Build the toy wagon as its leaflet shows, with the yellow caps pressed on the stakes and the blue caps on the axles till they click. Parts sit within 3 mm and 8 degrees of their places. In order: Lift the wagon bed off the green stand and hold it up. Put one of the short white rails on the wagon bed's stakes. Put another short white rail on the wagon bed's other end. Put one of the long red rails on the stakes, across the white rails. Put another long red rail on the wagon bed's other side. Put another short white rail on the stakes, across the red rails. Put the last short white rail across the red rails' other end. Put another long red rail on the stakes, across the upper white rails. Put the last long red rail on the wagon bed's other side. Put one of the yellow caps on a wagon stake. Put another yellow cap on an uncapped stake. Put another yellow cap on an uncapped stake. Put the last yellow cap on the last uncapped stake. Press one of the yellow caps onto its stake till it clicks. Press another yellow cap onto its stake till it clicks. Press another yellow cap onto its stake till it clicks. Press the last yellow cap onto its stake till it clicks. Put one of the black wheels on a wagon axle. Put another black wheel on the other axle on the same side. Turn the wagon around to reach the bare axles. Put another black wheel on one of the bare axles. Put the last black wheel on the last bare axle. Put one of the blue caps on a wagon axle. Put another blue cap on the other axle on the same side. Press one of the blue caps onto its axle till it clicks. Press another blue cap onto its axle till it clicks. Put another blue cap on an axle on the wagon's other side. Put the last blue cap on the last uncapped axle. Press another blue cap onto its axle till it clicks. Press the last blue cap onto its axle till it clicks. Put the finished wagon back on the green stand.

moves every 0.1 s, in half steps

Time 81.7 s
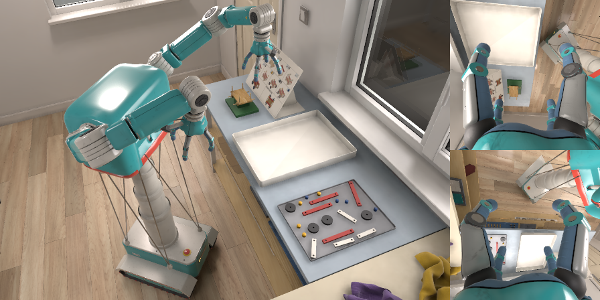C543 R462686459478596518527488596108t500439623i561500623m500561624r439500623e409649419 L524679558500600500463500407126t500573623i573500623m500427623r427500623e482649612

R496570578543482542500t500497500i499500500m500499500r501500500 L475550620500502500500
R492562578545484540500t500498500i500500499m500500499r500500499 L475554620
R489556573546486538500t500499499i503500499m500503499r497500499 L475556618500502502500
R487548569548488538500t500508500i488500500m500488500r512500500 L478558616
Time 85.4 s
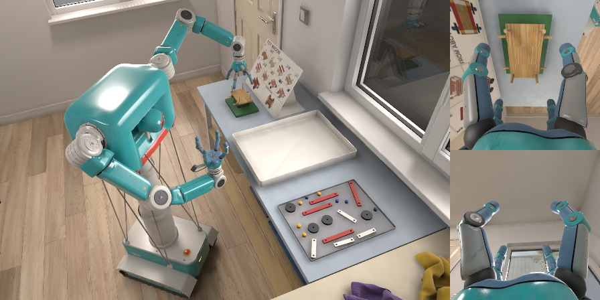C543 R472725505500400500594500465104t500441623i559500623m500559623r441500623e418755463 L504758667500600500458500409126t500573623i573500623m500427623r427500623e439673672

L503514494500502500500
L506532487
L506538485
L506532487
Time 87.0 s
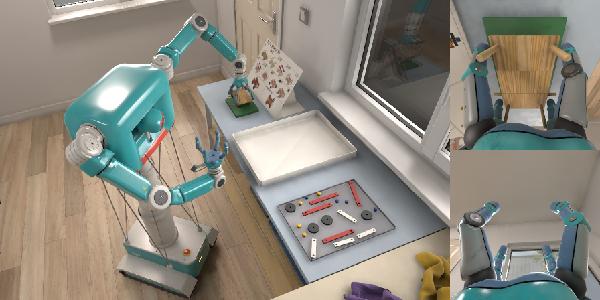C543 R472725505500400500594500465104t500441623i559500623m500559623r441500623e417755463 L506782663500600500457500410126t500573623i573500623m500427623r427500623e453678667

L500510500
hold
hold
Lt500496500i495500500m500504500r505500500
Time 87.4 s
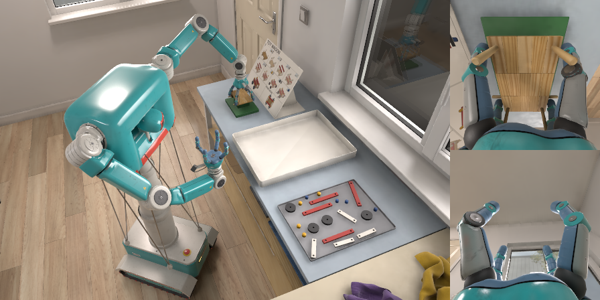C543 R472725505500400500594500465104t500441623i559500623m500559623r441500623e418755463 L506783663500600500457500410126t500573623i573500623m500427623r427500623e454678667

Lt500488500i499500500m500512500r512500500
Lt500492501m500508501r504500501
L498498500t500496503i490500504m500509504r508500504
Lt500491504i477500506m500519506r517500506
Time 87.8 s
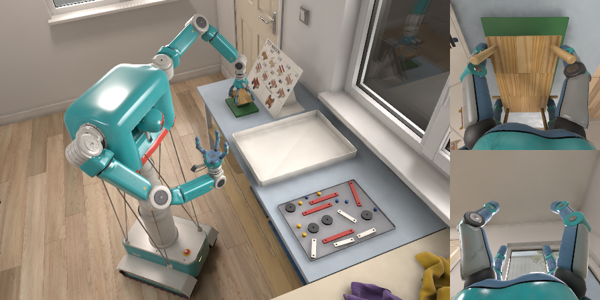C543 R472725505500400500594500465104t500441623i559500623m500559623r441500623e418755463 L506783663500600500457500410126t500570624i571500623m500430623r430500624e454678667

Lt500486504i471500506m500526506r525500506
Li474500505m500524505
hold
hold
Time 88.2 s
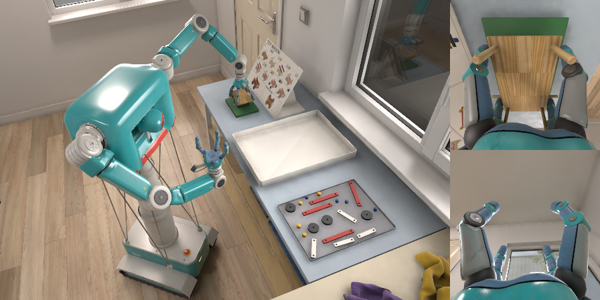C543 R472725505500400500594500465104t500441623i559500623m500559623r441500623e418755463 L506783663500600499457499410125t500569624i570500624m500431624r431500624e454678667

L498474500
L498442500
L497408492500496498500
L494388481500492500500
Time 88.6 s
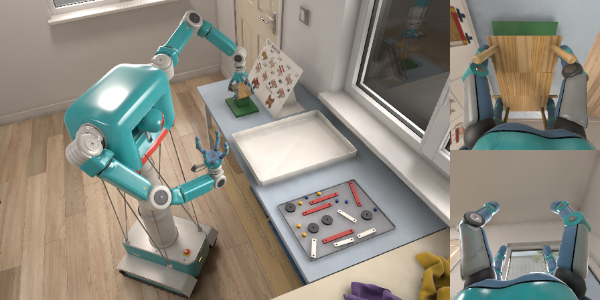C543 R472725505500400500594500465104t500441623i559500623m500559623r441500623e418755463 L505769662501600500459500409125t500569624i570500624m500431624r431500624e447675669

L493380471500490500500
L491380463500486500500
L489380456500484500500e458498511
L489380456500484500500
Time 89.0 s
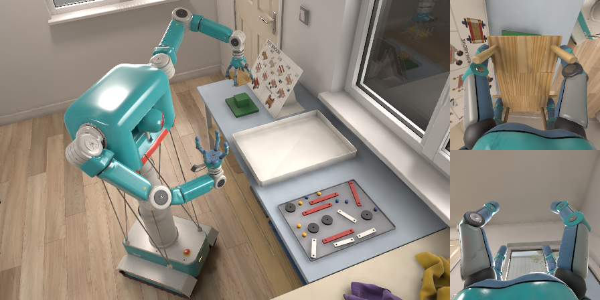C543 R472725505500400500594500465104t500441623i559500623m500559623r441500623e418755463 L504743654501600500468500405125t500569624i570500624m500431624r431500624e436672673

L491380457500486502500
L489380456500486502500
L490382448500484500500
L491392438498482500500
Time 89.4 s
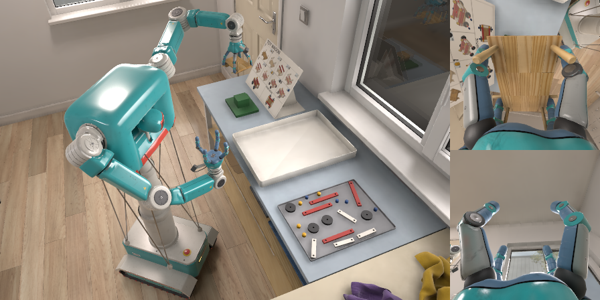C543 R472725505500400500594500465104t500441623i559500623m500559623r441500623e418755463 L501718643501600500480500402125t500569624i570500624m500431624r431500624e434671673

L492418414498482502500
L495446393500482502500
L497472379500484500500
L495490374500484500500
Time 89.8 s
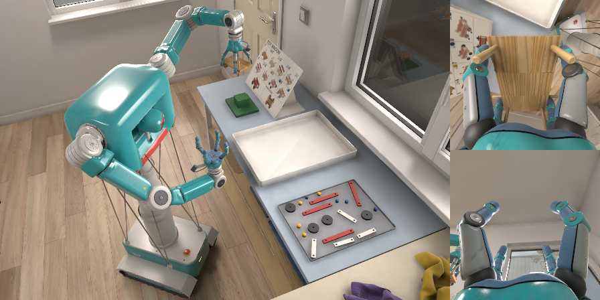C543 R472725505500400500594500465104t500441623i559500623m500559623r441500623e418755463 L500708620501600500492500400125t500569624i570500624m500431624r431500624e445668668

L489496374498484500500i475499505m501524505r523499505
L487496375498484500500e571476450
L485494375498486500500e570470440
L481494373500486500500
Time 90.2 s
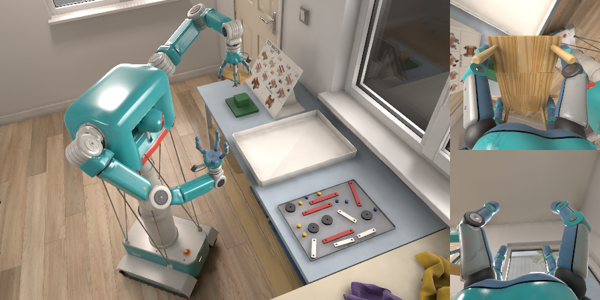C543 R472725505500400500594500465104t500441623i559500623m500559623r441500623e418755463 L498708593501600500503500400125t500569624i570500624m500431624r430500624e461663658

L477496376500486500500
L473496378498486500500
L465496379498484500500e555472412
L458496380498484500500e548470405
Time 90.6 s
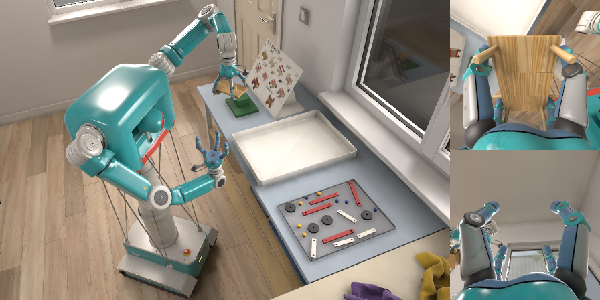C543 R472725505500400500594500465104t500441623i559500623m500559623r441500623e418755462 L491707566500600500515500401125t500569624i570500624m500431624r430500624e475658639

L452496383498484500500e538470400
L448496385498484500500
L450496383498484500500i476499504m501524504r523499504
L454496382498486500500i476499504m501524504r523499504
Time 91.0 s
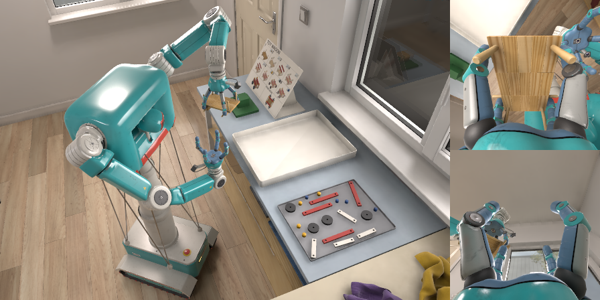C543 R472725505500400500594500465104t500441623i559500623m500559623r441500623e418755463 L481707540500600500526500403125t500569624i570500624m500431624r431500624e482652616

L460496382500486500500i476499504m501524504r523499504e505480380
L464496381500484500500i476499504m501523504r523499504e495482376
L468496381498484500500i476499505m501523505r523499505e489492380
L471498388498486500500i476499505m501523505r523499505e483500389
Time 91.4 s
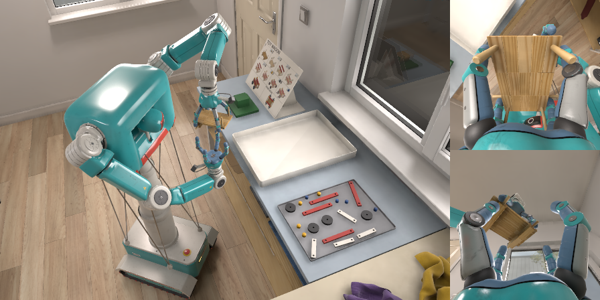C543 R472725505500400500594500465104t500441623i559500623m500559623r441500623e418755463 L473707514500600500537500407125t500569624i570500624m500431624r431500624e482649589

L480508417498490500500i476499505m501523505r523499505e484506417
L488516450498494500500i476499504m501524504r523499504
L495512479i476499504m501524504r523499504
Li476499504m501524504r523499504
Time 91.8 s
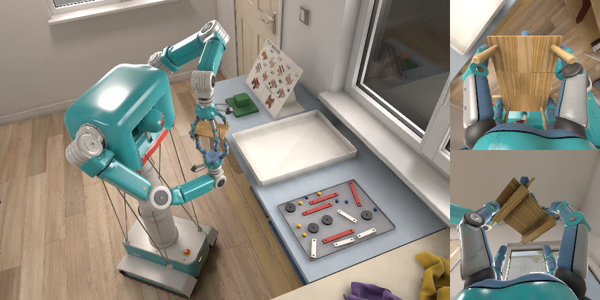C543 R472725505500400500594500465104t500441623i559500623m500559623r441500623e417755463 L471710504500600500541500409125t500569624i570500624m500431624r431500624e480650576

Li476499504m501523504r523499504
Li476499504m501523504r523499504
Li476499504m501523504r523499504
Li476499505m501523505r523499505
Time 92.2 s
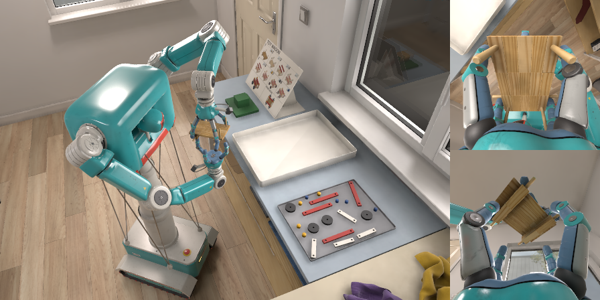C543 R472725505500400500594500465104t500441623i559500623m500559623r441500623e418755463 L471710505500600500541500409125t500569624i570500624m500431624r431500624e480650577

Li476499505m501523505r523499505 B502500497
Li476499505m501523505r523499505 B508500488
Li476499504m501523504r523499504 B517500473
Li476499504m501523504r523499504 B525499459
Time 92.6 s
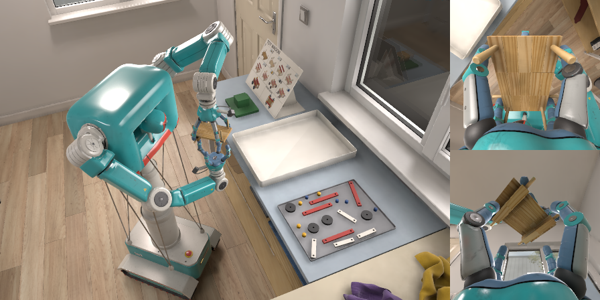C543 R475725499500400500592500460104t500441623i559500623m500559623r441500623e419755460 L474710499500600500536499407125t500569624i570500624m500431624r431500624e484650572

R502500496 Li476499504m501523504r523499504 B533498447
L500498496i476499504m501523504r523499504 B540496440
R500498498 Li477499504m501523504r522499504 B545494438
Lt500495501i490500501r524500504 B549492438
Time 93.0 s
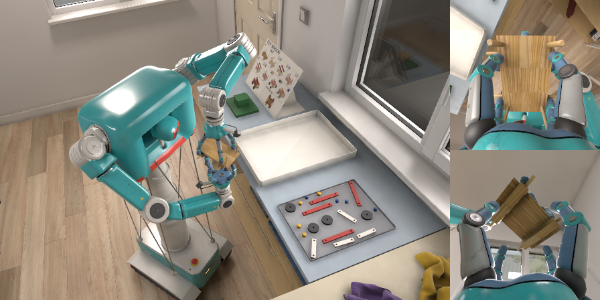C543 R481725474500400500581500441104t500441623i559500623m500559623r441500623e418755449 L481710474500600500515500401111t500556627i552500628m500432624r430500624e505650545

Li493500501 B550491441
B549489446
B547487452
B543486459
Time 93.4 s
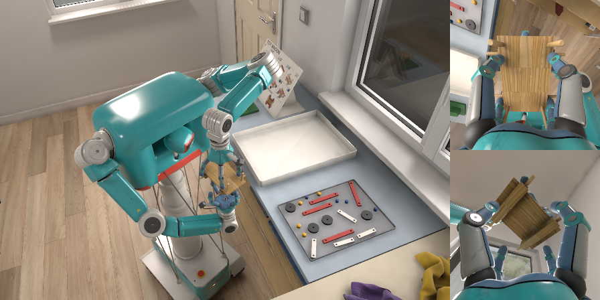C543 R485725445500400500566500425104t500441623i559500623m500559623r441500623e417755435 L484710445500600500493500400109t500554627i550500628m500432625r430500624e523651509

R498498501 B537484466
B529482477
B521481490
B512480503
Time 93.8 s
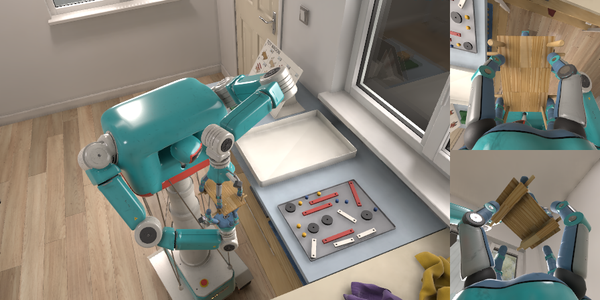C543 R485725428500400500556500417104t500441623i559500623m500559623r441500623e416755426 L484710428500600500481500402109t500554627i550500628m500432625r430500624e532651485

B506479513
L498496508 B511478511
B524479499
R504502491 B537479491
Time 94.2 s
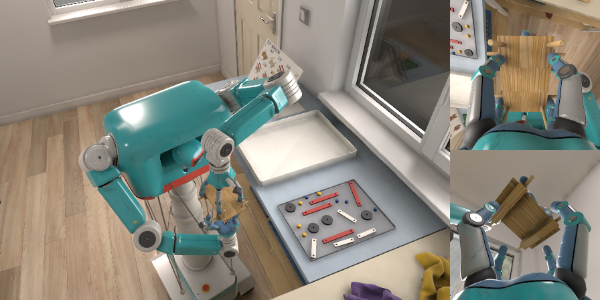C543 R486725416500400500552500415104t500441623i559500623m500559623r441500623e418755416 L486710416500600500476500403109t500554627i550500628m500432625r430500624e537650468

L505502488 B544480488
B544481487
B537480494
B525479504
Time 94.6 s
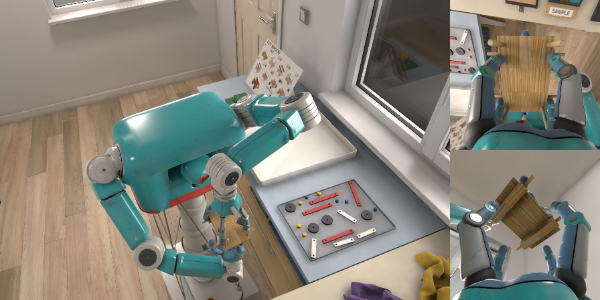C543 R489726396500400500544500410104t500441623i559500623m500559623r441500623e420755403 L489710397500600500467500405109t500554627i550500628m500432625r430500624e543650445

B510478515
R497494510
hold
hold
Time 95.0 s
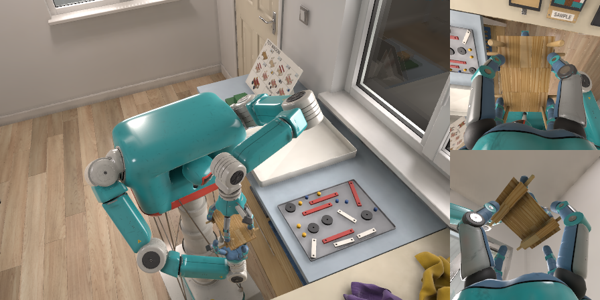C543 R492725399500400500548500412104t500441623i559500623m500559623r441500623e423755402 L491710399500600499471499404109t500554627i550500628m500432625r430500624e545650448

hold
hold
hold
hold
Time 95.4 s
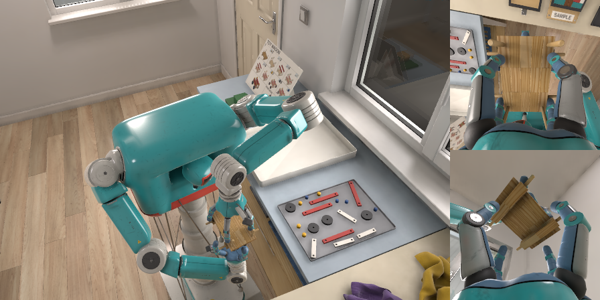C543 R492725398500400500548500412104t500441623i559500623m500559623r441500623e423755402 L491710399500600500471500404109t500554627i550500628m500432625r430500624e545650448

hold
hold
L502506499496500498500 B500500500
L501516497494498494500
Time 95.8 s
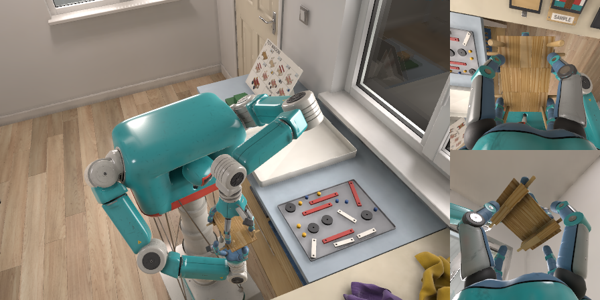C543 R492725398500400500548500412104t500441623i559500623m500559623r441500623e424755401 L492711398501600498472498404109t500554627i550500628m500432625r430500624e545650448

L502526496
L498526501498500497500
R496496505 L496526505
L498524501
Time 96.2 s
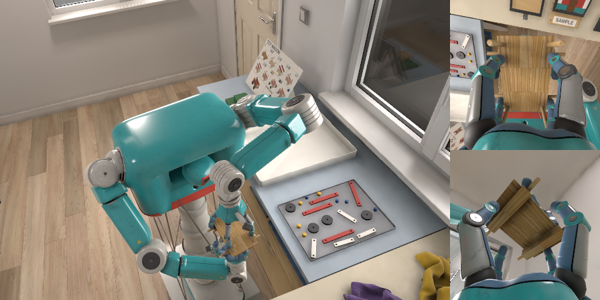C543 R492726398500400500548500412105t500441623i559500623m500560623r441500623e423756402 L492717398503600496472497404109t500554627i550500628m500432625r430500624e544652447

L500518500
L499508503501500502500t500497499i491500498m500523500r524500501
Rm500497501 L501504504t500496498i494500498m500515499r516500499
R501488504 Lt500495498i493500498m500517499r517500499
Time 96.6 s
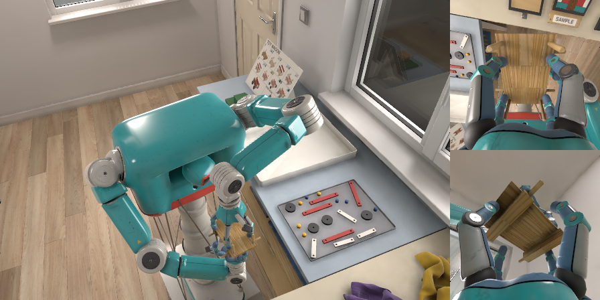C543 R492726398500400500548500412106t500441623i559500623m500561623r441500623e423756402 L492718398503600496472497404095t500551626i546500627m500442626r442500625e545653446

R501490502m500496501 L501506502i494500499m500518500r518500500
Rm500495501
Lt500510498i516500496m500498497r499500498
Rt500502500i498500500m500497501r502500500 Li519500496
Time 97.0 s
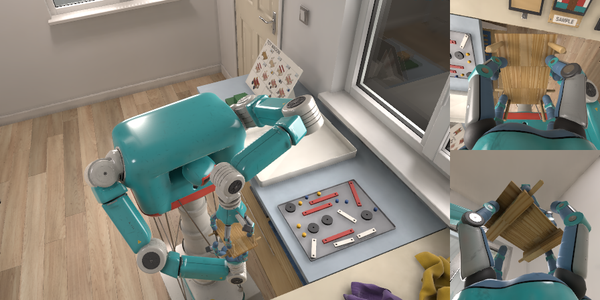C543 R492726398500400500548500412106t500441623i559500623m500561623r441500623e423756402 L492718398503600496472497404098t500553625i549500625m500442624r441500624e545653446

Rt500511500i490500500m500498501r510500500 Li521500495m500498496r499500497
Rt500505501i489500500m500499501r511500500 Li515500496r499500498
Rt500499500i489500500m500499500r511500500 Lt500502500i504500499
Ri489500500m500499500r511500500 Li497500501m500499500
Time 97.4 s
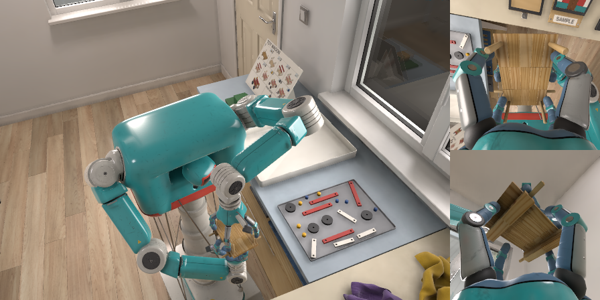C543 R492725398500400500548499412106t500442623i548500623m500562623r452500623e423755402 L492719398502600497472498404105t500559623i566500621m500440621r440500622e545653446

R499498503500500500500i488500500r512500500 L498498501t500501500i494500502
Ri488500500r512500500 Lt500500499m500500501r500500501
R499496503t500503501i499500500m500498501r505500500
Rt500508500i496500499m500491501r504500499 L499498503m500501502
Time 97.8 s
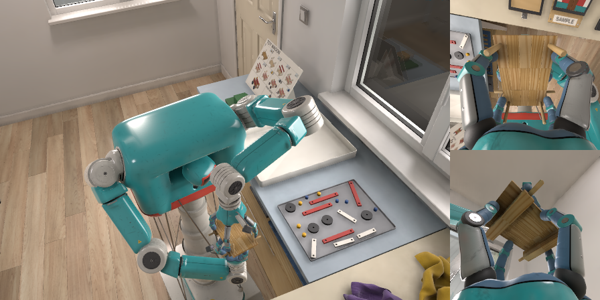C543 R492726398499400501548499412106t500442623i541500623m500561623r460500624e423755402 L492718398502600497472498404107t500560623i561500623m500439622r439500622e545653446

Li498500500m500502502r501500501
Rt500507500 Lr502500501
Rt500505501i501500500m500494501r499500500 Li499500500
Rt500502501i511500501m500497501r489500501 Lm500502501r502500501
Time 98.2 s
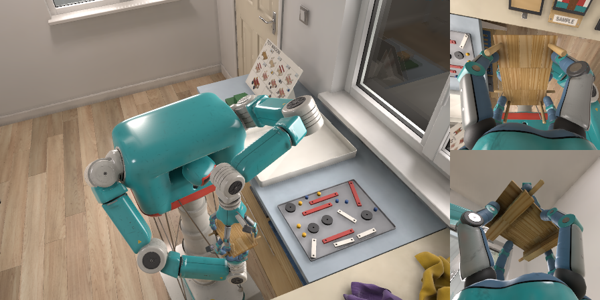C543 R492726398500400501548499412105t500442623i541500623m500560623r460500623e423755402 L492718398503600497472498404107t500559623i559500623m500439623r440500623e545653446

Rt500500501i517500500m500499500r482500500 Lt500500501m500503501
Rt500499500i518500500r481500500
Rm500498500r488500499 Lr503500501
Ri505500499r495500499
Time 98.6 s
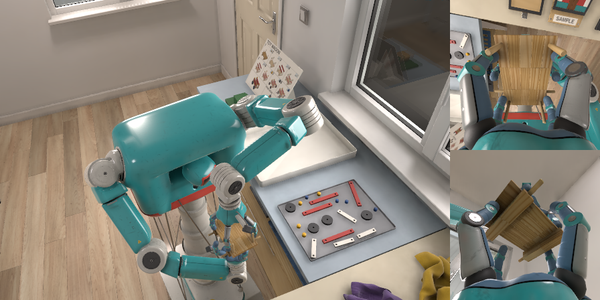C543 R492726398500400501548499412106t500441623i558500623m500560623r441500623e423755402 L492718398502600497472498404106t500559623i559500623m500440623r440500623e545653446

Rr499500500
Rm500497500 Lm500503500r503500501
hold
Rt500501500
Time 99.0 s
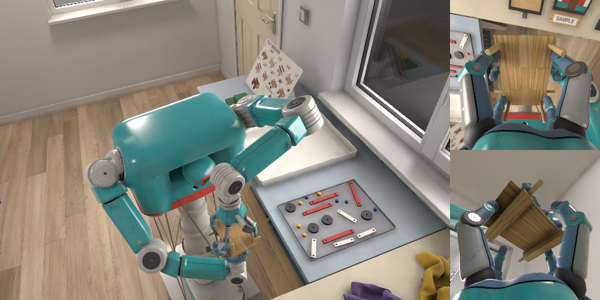C543 R492726398500400501548499412106t500440623i559500623m500560623r441500623e423755402 L492718398502600497472498404105t500559623i559500623m500441623r440500623e545653446

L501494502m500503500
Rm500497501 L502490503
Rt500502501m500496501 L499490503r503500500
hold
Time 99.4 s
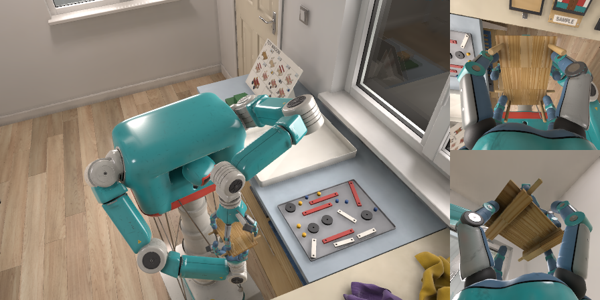C543 R492725398500400500548499412104t500441623i559500623m500559623r441500623e423755402 L492717398503600497472498404104t500560624i559500623m500442623r441500624e545653447

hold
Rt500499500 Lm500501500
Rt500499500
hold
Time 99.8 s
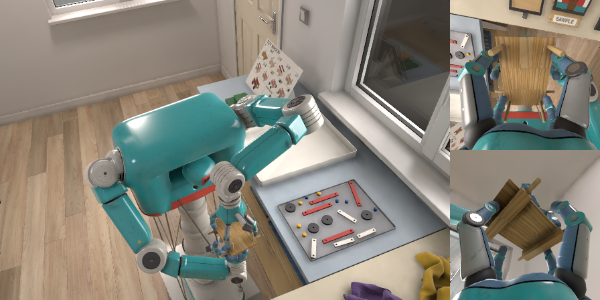C543 R492725398500400500548500412103t500441623i559500623m500558623r441500623e423755402 L492717398503600497472497404105t500560624i559500623m500441623r441500623e545653446

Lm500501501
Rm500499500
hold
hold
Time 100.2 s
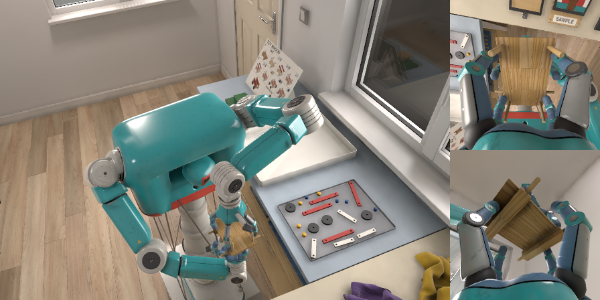C543 R492726398500400500548500412103t500441623i559500623m500557623r441500623e423755402 L492717398503600497472497404105t500560624i559500623m500441624r442500623e545653446

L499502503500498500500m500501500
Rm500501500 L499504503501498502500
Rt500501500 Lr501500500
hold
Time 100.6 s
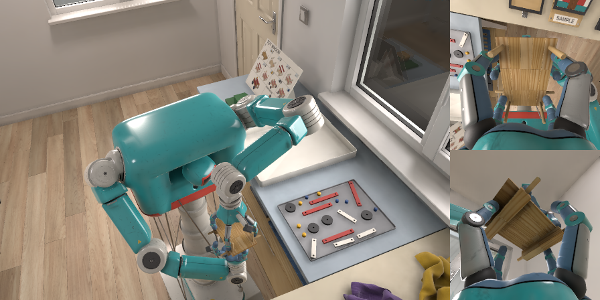C543 R492726398500400501548499412104t500441623i559500623m500558623r441500623e423755402 L492718398502600497472498404105t500560624i559500623m500441623r441500623e545653446

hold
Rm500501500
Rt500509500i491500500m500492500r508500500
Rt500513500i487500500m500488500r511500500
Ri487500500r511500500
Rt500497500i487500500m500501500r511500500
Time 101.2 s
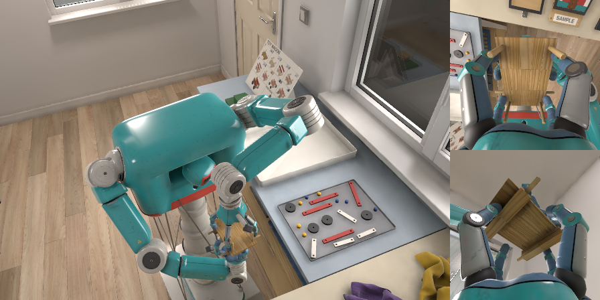C543 R492726398500400501548499412096t500446623i549500623m500555623r450500623e423755402 L492718398502600497472498404105t500560624i559500623m500441623r441500623e545653446

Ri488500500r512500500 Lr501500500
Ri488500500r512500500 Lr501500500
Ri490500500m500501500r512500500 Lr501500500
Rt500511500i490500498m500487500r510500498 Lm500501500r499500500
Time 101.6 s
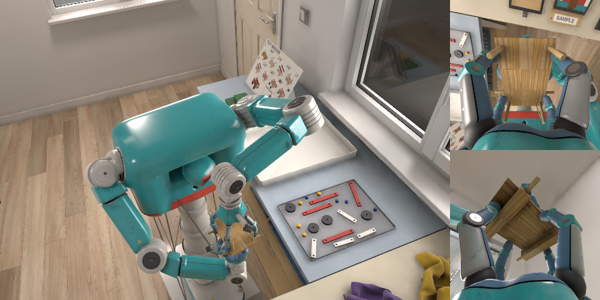C543 R492726398500400501548499412100t500443623i539500623m500557623r459500624e423755402 L492718398502600497472498404105t500560624i559500623m500441623r442500623e545653446

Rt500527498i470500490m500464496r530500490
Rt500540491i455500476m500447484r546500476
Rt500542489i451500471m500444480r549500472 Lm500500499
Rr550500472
